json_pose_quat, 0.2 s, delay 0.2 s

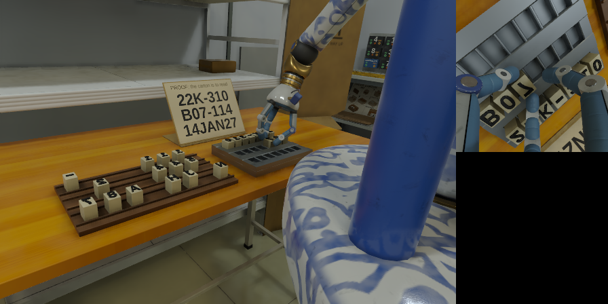R 519 155 56, -23 33 -91, 45 87 20, 34, tips 0 -26 147, 20 11 145, -22 14 147. Base. Camera -266 293 315, 93 -3 -37, -2 -100 5
{"arm": {"position": [0.519, 0.155, 0.056], "rotation": [0.153, -0.212, -0.955, -0.141], "gripper": 0.034, "thumb": [0.000, -0.026, 0.147], "index": [0.020, 0.011, 0.145], "middle": [-0.022, 0.014, 0.147]}, "base": [0.000, 0.000, 0.000]}

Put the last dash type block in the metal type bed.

{"arm": {"position": [0.495, 0.196, 0.087], "gripper": 0.041, "thumb": [0.000, -0.028, 0.147], "index": [0.024, 0.014, 0.146], "middle": [-0.024, 0.014, 0.147]}}
